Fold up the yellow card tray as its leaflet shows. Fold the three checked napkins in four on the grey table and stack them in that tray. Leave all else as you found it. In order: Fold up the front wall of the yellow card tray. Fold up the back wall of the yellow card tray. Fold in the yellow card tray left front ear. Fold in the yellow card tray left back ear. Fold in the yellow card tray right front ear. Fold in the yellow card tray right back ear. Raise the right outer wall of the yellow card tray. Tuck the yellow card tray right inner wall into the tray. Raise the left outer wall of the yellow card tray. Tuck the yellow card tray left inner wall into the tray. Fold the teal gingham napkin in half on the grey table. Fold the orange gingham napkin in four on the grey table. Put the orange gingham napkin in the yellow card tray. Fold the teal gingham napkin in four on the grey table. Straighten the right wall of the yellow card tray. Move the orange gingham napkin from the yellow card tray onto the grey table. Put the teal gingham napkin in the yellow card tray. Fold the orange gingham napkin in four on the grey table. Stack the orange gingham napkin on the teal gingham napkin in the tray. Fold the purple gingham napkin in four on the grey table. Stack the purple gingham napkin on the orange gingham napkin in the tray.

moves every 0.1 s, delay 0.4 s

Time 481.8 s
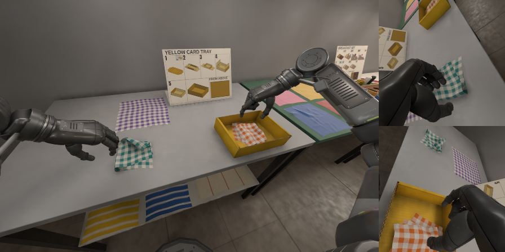C543 R561575346500600500400500508043t515507624i515585625m506544574r490540566l479539560e615554284 L432582302494599512411500454038t515480624i521427625m504427625r487426622l472424609e364547229 E482534

R500506492500512500500t499494500i499506500m500500502r500500501l500500501
R500507492500511500500
R501509492500511500500i499506501
R501511494500510500500t500498500
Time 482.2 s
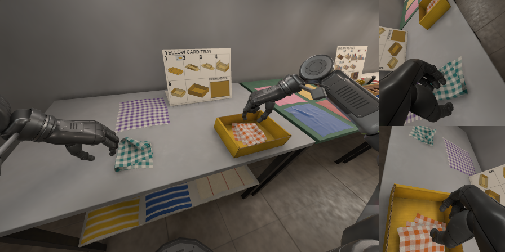C543 R561577344500600500403500524026t515519624i516575625m506544573r490540565l479539559e619554278 L432582302494599512411500454038t515480624i521427625m504427625r487426622l472424609e364547229 E482534

R501511494500508500500
R501512494500506500500
R501512494500506500500
R501512495500506500500
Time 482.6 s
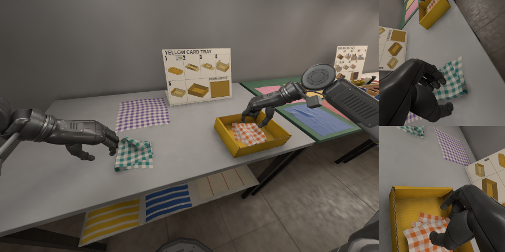C543 R561581341500600500408500539032t515515624i515579625m506544574r490540566l479539560e622553272 L432582302494599512411500454038t515480624i521427625m504427625r487426622l472424609e364547229 E482534

R501513496
R501513497500502500500
R500513498
R500513498
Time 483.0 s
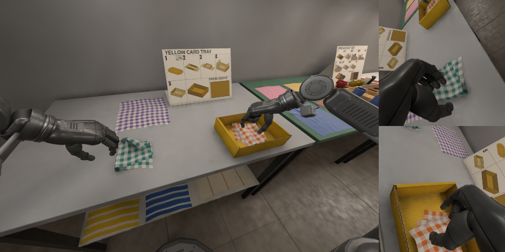C543 R562586339500600500412500548032t515514624i515579626m506544574r490540566l479539560e624553267 L432582302494599512411500454038t515480624i521427625m504427625r487426622l472424609e364547229 E482534

R500512498
R500511498
R500510499
R500508499
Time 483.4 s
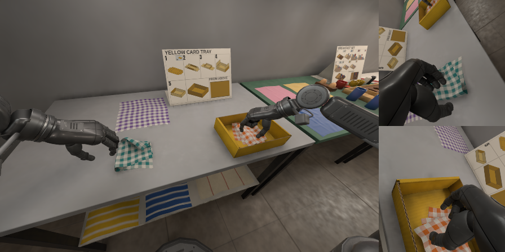C543 R562592339500600500414500550032t515514624i515579626m506544574r490540566l479539560e625552265 L432582302494599512411500454038t515480624i521427625m504427625r487426622l472424609e364547229 E482534

R500505499
hold
hold
hold
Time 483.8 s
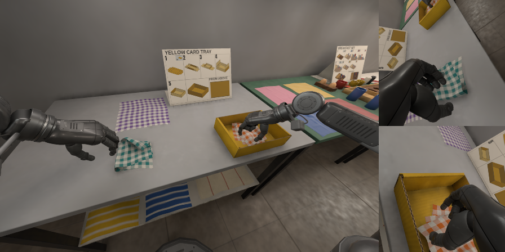C543 R562596339500600500414500550032t515514624i515579626m506544574r490540566l479539560e625552264 L432582302494599512411500454038t515480624i521427625m504427625r487426622l472424609e364547229 E482534

R499502499501501501500
R499506499502501502500
R498509498502501503500
R498508498502501503500
hold
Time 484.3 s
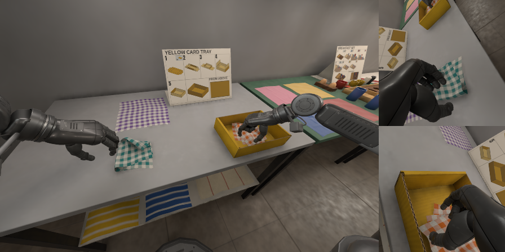C543 R562598339500600500414500550032t515514624i515579626m506544574r490540566l479539560e626552264 L432582302494599512411500454038t515480624i521427625m504427625r487426622l472424609e364547229 E482534

R499501499501500501500
hold
hold
hold
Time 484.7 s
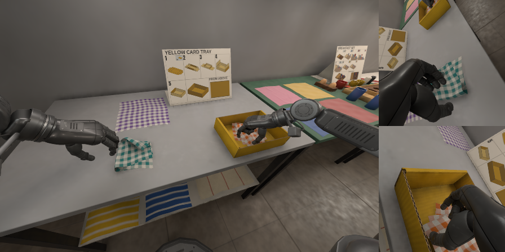C543 R562601338496600502414496552032t515514624i515579626m506544574r490540566l479539560e626552262 L432582302494599512411500454038t515480624i521427625m504427625r487426622l472424609e364547229 E482534

R500500499
R500501499
R500502499
R499502499
hold
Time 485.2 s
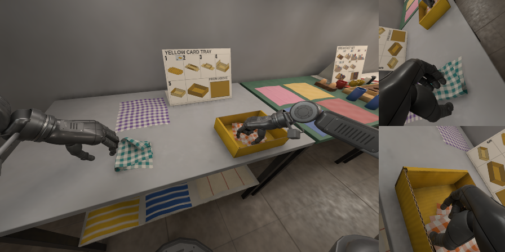C543 R562602338495600503414495551032t515514624i515579626m506544574r490540566l479539560e626552261 L432582302494599512411500454038t515480624i521427625m504427625r487426622l472424609e364547229 E482534

R499502499
R500501500
hold
hold
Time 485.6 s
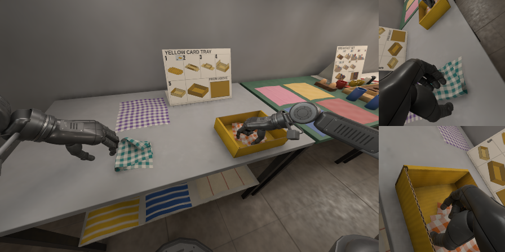C543 R562603339496600503414495552032t515514624i515579626m506544574r490540566l479539560e626552261 L432582302494599512411500454038t515480624i521427625m504427625r487426622l472424609e364547229 E482534

Rt500500501
hold
hold
R499501499499500499500
R499501499498500498500
R499501499498500498500t500499500
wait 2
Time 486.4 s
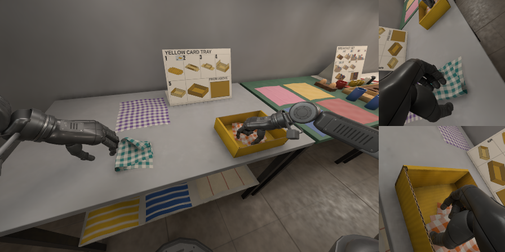C543 R562603339496600503414495552032t515515625i515579626m506544574r490540566l479539560e626552262 L432582302494599512411500454038t515480624i521427625m504427625r487426622l472424609e364547229 E482534

hold
R500501498501499500500t500505500i500494500
R501501497501496500500t500511500i500488500
R502502496501492500500t500512500i500488500
R502501496500490500500t501516497i502486497m500500498r500500499l500500499
R501501496500489500500t502530491i504473490m500500497r500500497l501500497
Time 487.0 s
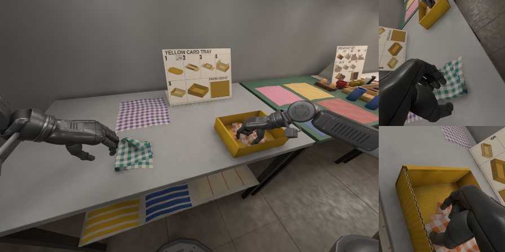C543 R562603339498600500414498552031t515515625i515579626m506544574r490540566l479539560e626552263 L432582302494599512411500454038t515480624i521427625m504427625r487426622l472424609e364547229 E482534

R500501496500489500500t503535486i505469486m500500497
R501500496500488500500t502522491i503480491m500500497r500500497l501501497
R502499495500486500500t501509497i501492498m500500497r500500497l501500497
R502499495500485500500t501503500i499498500m500500497l500500498
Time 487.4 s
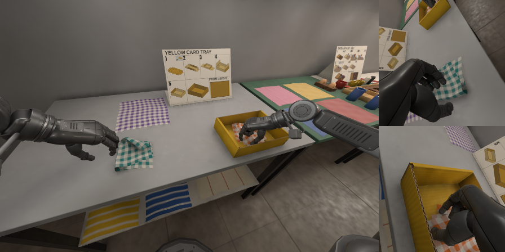C543 R563603338499600501410499544015t515525624i515566625m506544574r490540566l479539559e626552263 L432582302494599512411500454038t515480624i521427625m504427625r487426622l472424609e364547229 E482534

R501500495500483500500t500499501i496501501m500500497r500500497l500500498
R501501497500486500500t501499501i499501501m500500497l500500498
R501501498500492500500t500498502i499503502m500500497r500501497l500501498
Rt500496502i499503502m500500497
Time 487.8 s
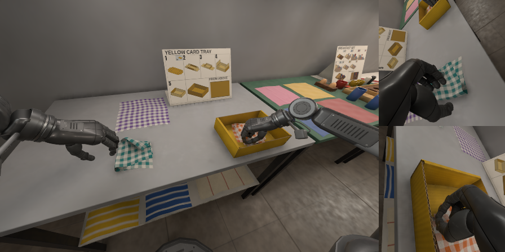C543 R563604336499600501405499531000t516542620i521551620m506544570r490540562l479540556e625553264 L432582302494599512411500454038t515480624i521427625m504427625r487426622l472424609e364547229 E482534

R500502499t500495502i499504502m500500499r499502500l500501500
Rm500500502r499501502l500500501
Rt500493502i499506502m500500504r500500503l500500503
Rm500500505r500499504l500499504
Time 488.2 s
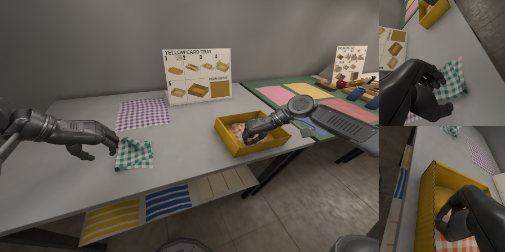C543 R564604335498600501401498511000t515541621i517553623m506544566r490540559l479540553e624554267 L432582302494599512411500454038t515480624i521427625m504427625r487426622l472424609e364547229 E482534

R500502499m500500502r500500502l500500502
R501499499t501489502i499510502m500500502r500500502l500500502
R501497498t500482502i498518502m500499503r500500502l501500502
R499495499t500479502i498522502m500499504l500500502
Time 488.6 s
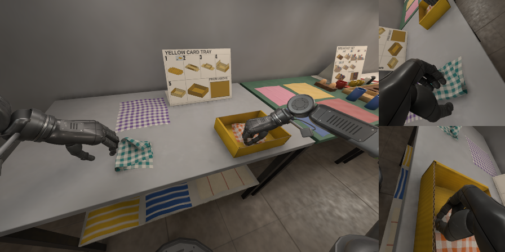C543 R564604335498600501401498510000t515540622i517554623m506544566r490542559l478540553e624554268 L432582302494599512411500454038t515480624i521427625m504427625r487426622l472424609e364547229 E482534

R497495499500501500500t500483501i499518501r500500502l500500502
R496494500499503499500t500490500i500510500m500501502r500500502
R496493501499506498500t500496500i500503500m500501501
R495488503499511498500t500499500r500499501l501499501
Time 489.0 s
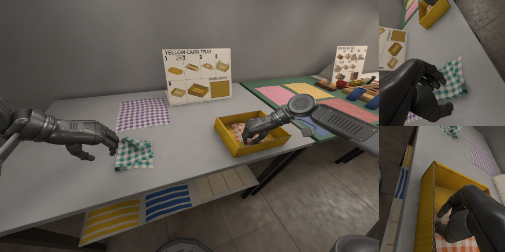C543 R564603335498600501401498510005t515532624i516561625m506544571r490541563l478540557e624554267 L432582302494599512411500454038t515480624i521427625m504427625r487426622l472424609e364547229 E482534

R493484505500516499500i500499500r500499501
R492481507500520500500t500501500
R491482508500519500500
R494487505500512500500
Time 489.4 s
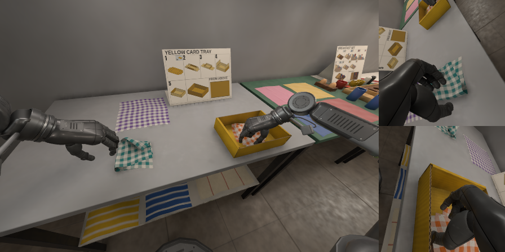C543 R563601335500600500401500514031t515515624i515579626m506544574r490541565l478540559e624554268 L432582302494599512411500454038t515480624i521427625m504427625r487426622l472424609e364547229 E482534

R497494501501505500500
hold
R500499499
hold
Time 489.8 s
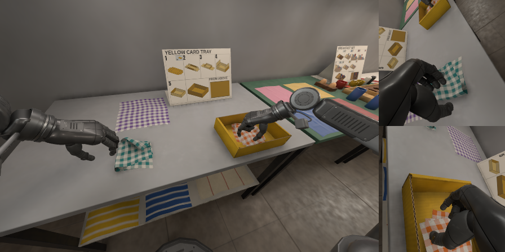C543 R561596338500600499406501535030t515515624i515578626m506544574r490540566l479539560e624553267 L432582302494599512411500454038t515480624i521427625m504427625r487426622l472424609e364547229 E482534

Rt502515500i506510500
Rt502518500
hold
hold
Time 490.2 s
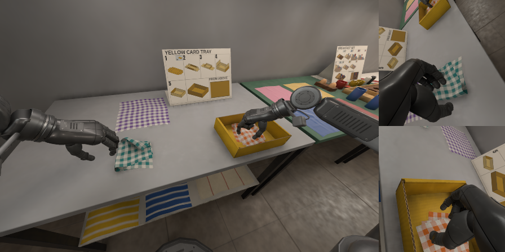C543 R560594339500600500409500542030t515516624i515578626m506544574r490540566l479539560e624553267 L432582302494599512411500454038t515480624i521427625m504427625r487426622l472424609e364547229 E482534

hold
hold
hold
hold
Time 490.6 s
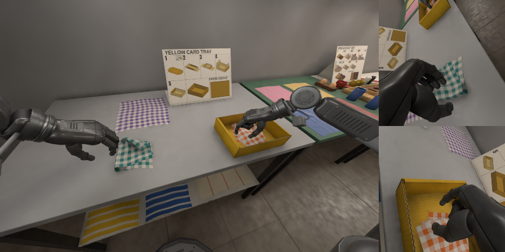C543 R560594339500600500409500542018t517532625i521587626m506544574r490540566l479539560e624553267 L432582302494599512411500454038t515480624i521427625m504427625r487426622l472424609e364547229 E482534

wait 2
R501500498500501500500
R503502497499502499500
R506504495499504498500
R508506494499506498500
R508507494499507498500
R506508495499506498500
R504510497
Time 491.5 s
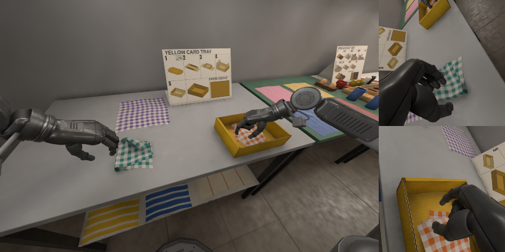C543 R560595338501600499410501543017t517534624i521588626m506544574r490540566l479539560e625553267 L432582302494599512411500454038t515480624i521427625m504427625r487426622l472424609e364547229 E482534

R502511498
R501509499
R500506499
hold
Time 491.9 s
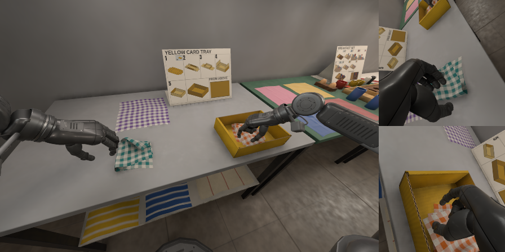C543 R563598336504600497414504551017t517534624i521588626m506544574r490540566l479539560e626552263 L432582302494599512411500454038t515480624i521427625m504427625r487426622l472424609e364547229 E482534

hold
hold
R500500499
R500503499
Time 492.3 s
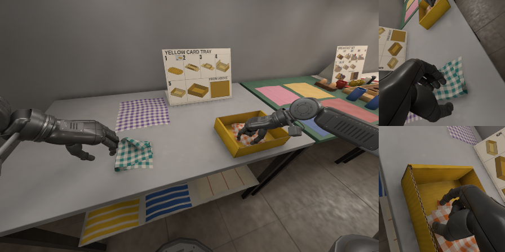C543 R564602336504600497414505551017t517534624i521588626m506544574r490540566l479539560e626552263 L432582302494599512411500454038t515480624i521427625m504427625r487426622l472424609e364547229 E482534

R500504499
R500503499
Ri500501500
hold
Ri501502499
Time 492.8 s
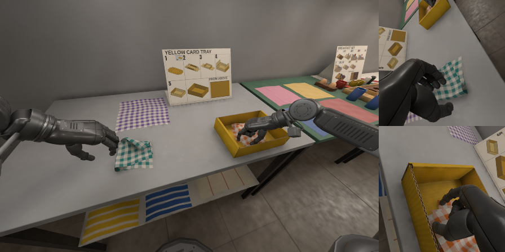C543 R564602336504600497414505551017t517534624i521588626m506544574r490540566l479539560e626552263 L432582302494599512411500454038t515480624i521427625m504427625r487426622l472424609e364547229 E482534

hold
Ri501502499
Ri500502500
Ri500501501
R499501499500499499500i499498502
R498502498500496498500i499496502
R498503498499492498500i499497501
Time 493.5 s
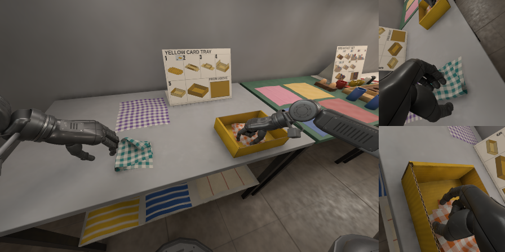C543 R564603336503600498414504551018t517534624i521588624m506544574r490540566l479539560e626552262 L432582302494599512411500454038t515480624i521427625m504427625r487426622l472424609e364547229 E482534

R498503498499490498500i501499500
R499502497499489499500i503500500
R499502496499488499500i505502499
R499501496499488499500i506504499
R498501496499488498500i505504498
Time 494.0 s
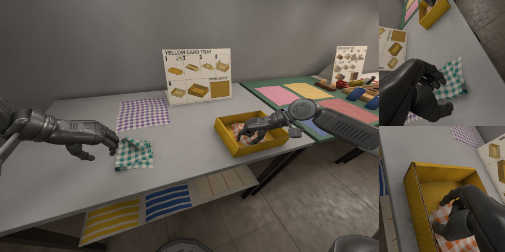C543 R564603337504600499411504545017t517534624i519586626m506544574r490540566l479539560e626552263 L432582302494599512411500454038t515480624i521427625m504427625r487426622l472424609e364547229 E482534

R499501497499488499500
R499500497499488499500i498500500
R499500498499489499500i496498501
R499500498500493499500
